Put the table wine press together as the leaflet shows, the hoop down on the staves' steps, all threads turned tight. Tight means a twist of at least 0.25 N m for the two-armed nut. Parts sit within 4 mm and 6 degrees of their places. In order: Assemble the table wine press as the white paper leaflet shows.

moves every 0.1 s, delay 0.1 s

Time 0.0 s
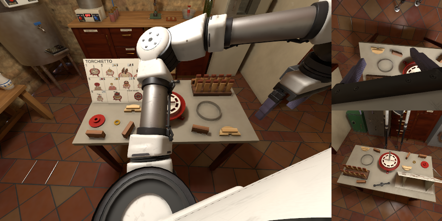C551 R578574309501600500405501468110e494541332

hold
R500506503
R500514508
R502527514499497500500
R504539519497493499500
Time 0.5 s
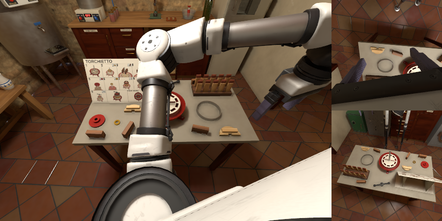C551 R578580313501600500406501466110e493545334

R505549522493485497500
R507554523490475494460
R509557524488467491460
R510558525487462488460
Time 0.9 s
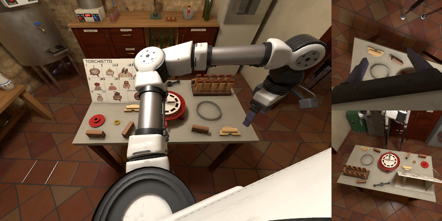C551 R581599321508599490418501443089e489555337

R511559527488460486464
R511559529490460484500
R511557530493462484500
R509555530496465484500e471547492
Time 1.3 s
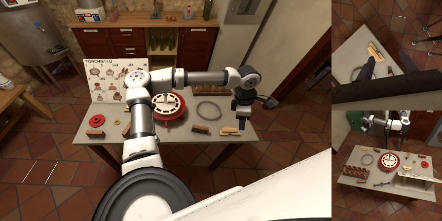C551 R586627334539591487469500405046e473579338

R507552529498473487500
R505550526499482491500
R503543520500490495500
R501533512
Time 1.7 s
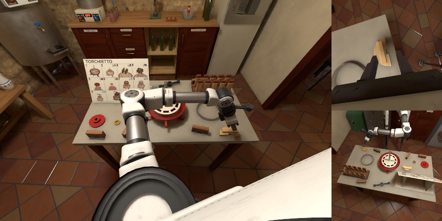C551 R589648345554584498498499400045e467595335

R500520506501499499500
hold
hold
hold
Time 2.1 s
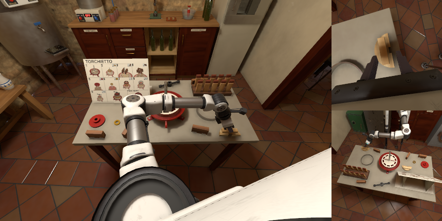C551 R589653347555584499499500400045e467598334

R499501501
R497506505
R496513508
R496522508
R497529505501499500460
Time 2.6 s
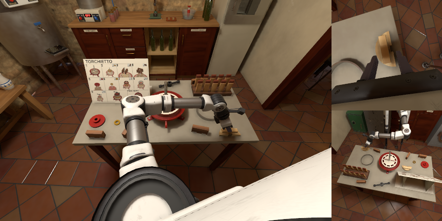C551 R588656349555584499499500400045e467599334

R499526502501499500460
R500519500500500500460
R500509500
R500503500500500500460
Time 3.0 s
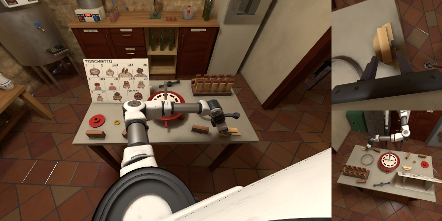C551 R587667350555584500499500400033e467604333

hold
hold
hold
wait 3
R497490503
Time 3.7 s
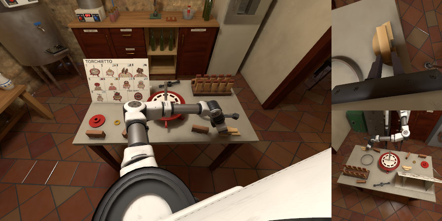C551 R587667350555584500499500400023e467604333

R492480509
R480474523
R469473536
R463474546
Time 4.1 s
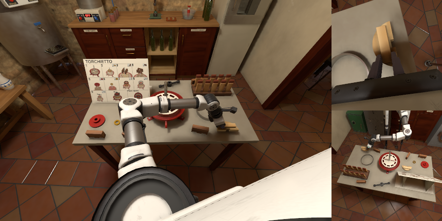C551 R579657359554584500499501400023e461599332

R462477549
R461480550
R461481551
R460481551500499500500
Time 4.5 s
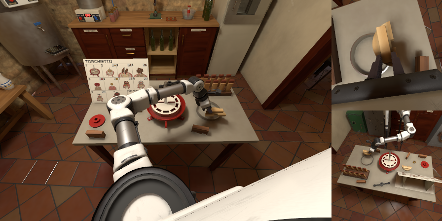C551 R565649378554584500499500400023e456596331

R459482550
R457483549
R456483547500499500500
R453483543
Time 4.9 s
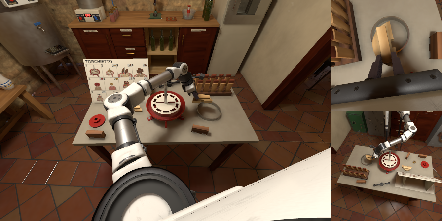C551 R544641401554584500500500400023e455592331

R449483538
R443484530501499500500
R439486520
R437490504
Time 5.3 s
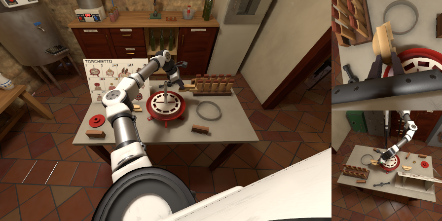C551 R520634415554584501501501400023e453588331

R437495490
R443503476
R453510469
R470515472
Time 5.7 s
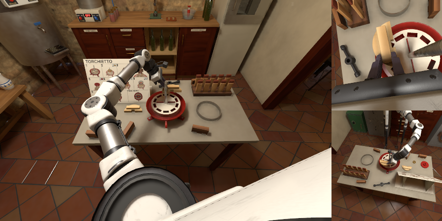C551 R498634408554584502501501400023e441588323

R485516481
R496511490499500500500
hold
hold
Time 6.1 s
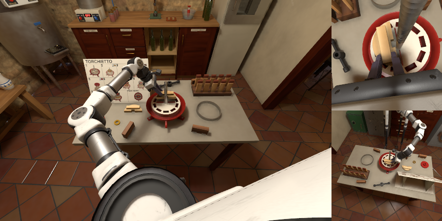C551 R492639401554584501502500400023e431593315

hold
R498504496
R496508492
R497509493500500499500
R499509497
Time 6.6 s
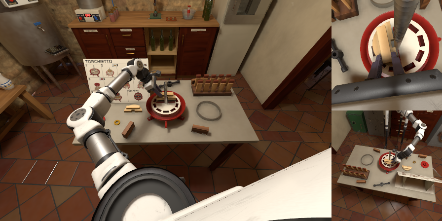C551 R491641400554584501502500400023e430594314

R500509499
R500508500
hold
hold
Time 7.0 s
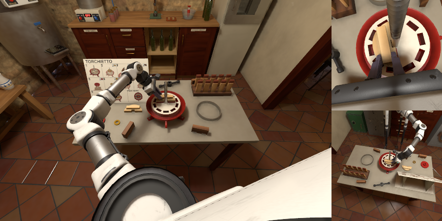C551 R491645399555584501502500400023e430596313

R500502500500500500511
hold
hold
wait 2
R500500501
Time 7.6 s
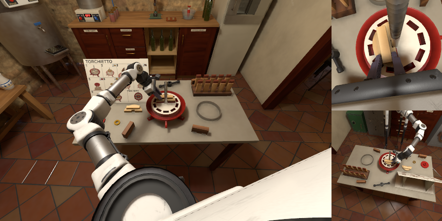C551 R491645399555584501501500400034e430596313

hold
hold
hold
R500493500500498500500
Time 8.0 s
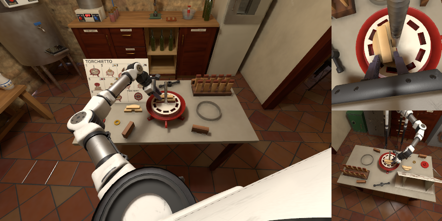C551 R491645399555584501501500400034e430596313

R499487501500494501500
R496485502500486502500
R492488502500477502500
R485493503500468502500e480494479
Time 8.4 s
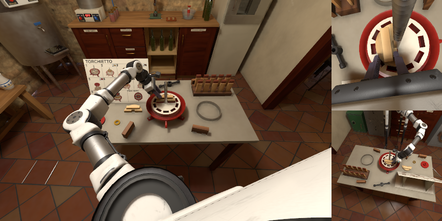C551 R490640400552585509516500401034e425592309

R479498505499462503512e480492477
R477503506498457503500e483488480
R477507506498455503500
R478510505498454502500
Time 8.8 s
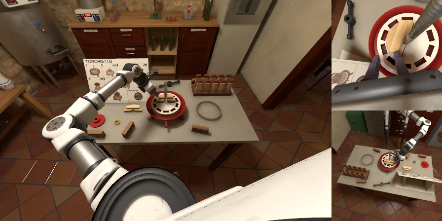C551 R483639402539587531561501421039e420589302

R478511505498454502500
R478511504497454501500
R479510502497454501500e508496512
R479509500497453501500
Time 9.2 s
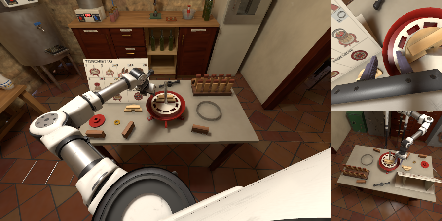C551 R473644404511589545597500476046e418583302

R478509499497453500500
R478508497497454499500
R479508495497454499500
R479507493497454499500
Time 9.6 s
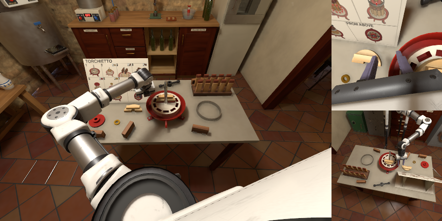C551 R464647403482591538591500542046e423583308

R479507492498454498500
R480508491498456498500
R482508491498459498500
R485508492499466498500
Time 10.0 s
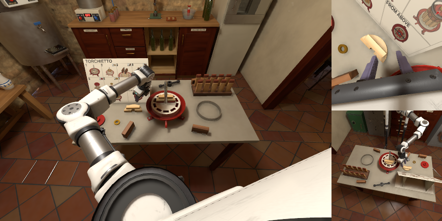C551 R455650400467593517545500589046e428586313

R489508494500473499500
R493508496500481499500
R496506498500488500500
R498503499500494500500
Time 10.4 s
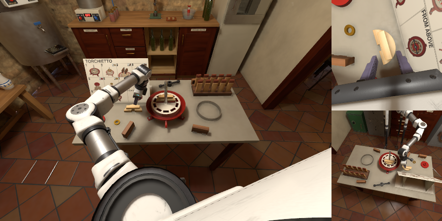C551 R450654398466594501504500600046e431589316

hold
hold
hold
R502507500
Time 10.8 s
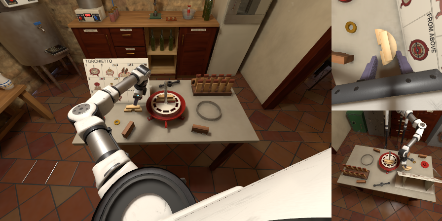C551 R449655397466594499499500600046e432590316

R503515499
R502524499
R500527500501501500460
R500523500501501500460
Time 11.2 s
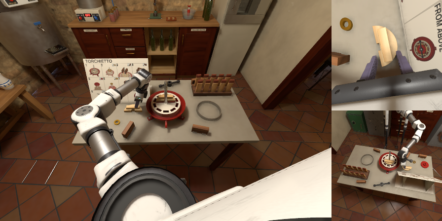C551 R450662397466594499499500600046e433593316

R500516500500500500460
R500508500500500500462
hold
hold
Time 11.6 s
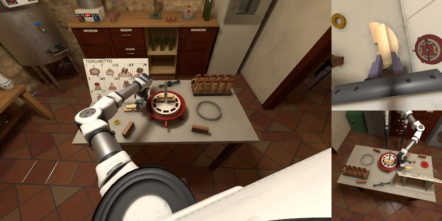C550 R450667397466594500500500600023e434596317

hold
hold
R500503500500500500500
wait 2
R500496500500503500500
R500489499500507500500
R500481497500515500500
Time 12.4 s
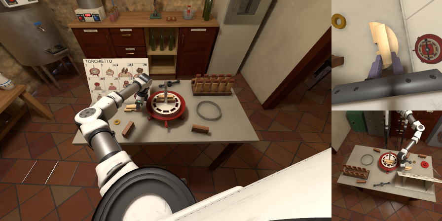C551 R450666397466594501503500600023e432595315

R500477494500524500500
R500475489500533500500
R502475484499539500500
R504476480499544499500
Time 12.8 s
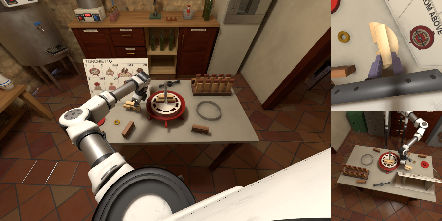C551 R450658395467594512534500594023e425590310

R507478478499546499500
R509481477500547499500
R512484477500547499500
R515485477499547499500
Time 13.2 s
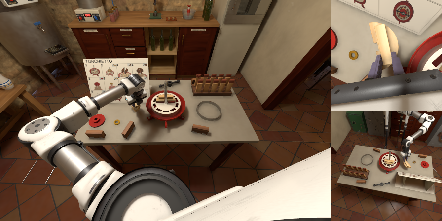C551 R454648384484594531590500544023e411581290

R518486477499547500500
R521487479500547500500
R524488480500547499500e493500481
R528489483500548499500e497504491
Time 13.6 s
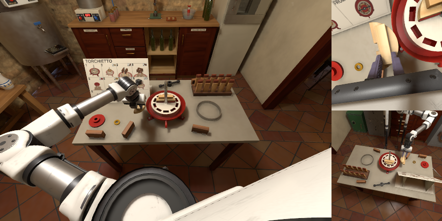C551 R462642374507594534597501476023e407578279

R531491488500548499500e501506502
R534493495499548499500e506506517
R535495502499547499500
R534497509500545499500
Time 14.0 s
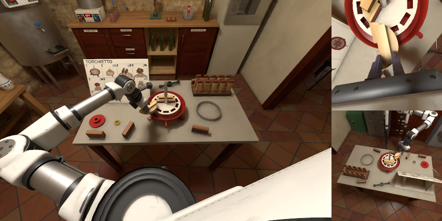C550 R473639370526594523565501424023e408580282

R531498515501542499500
R528501520501533500500
R524503523500522500500
R517506523500511500500
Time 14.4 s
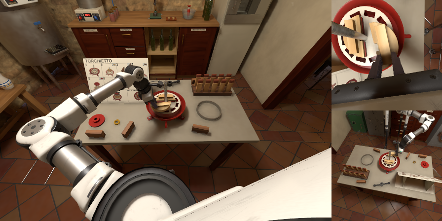C551 R487637375535594505511501401023e416582298

R511508520
R505505511
R502502504501500500500
hold
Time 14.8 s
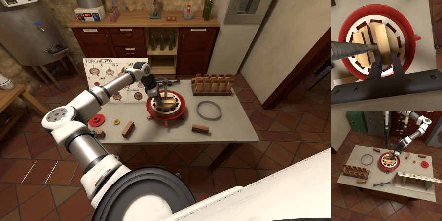C551 R492640383535594501501501400023e422584307

hold
R500501503500500499500
R500503505
R500506504
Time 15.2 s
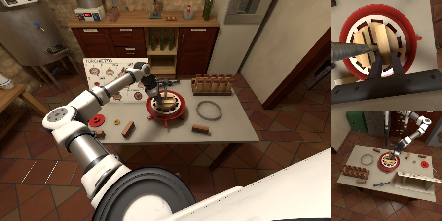C551 R492641384535594502501501400023e423585307

R500507502
R500507501
R500506500
hold
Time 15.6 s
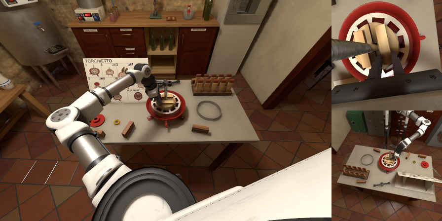C551 R492644385535593502501501400023e423586308

R500501500
hold
hold
R500501500500501500511
hold
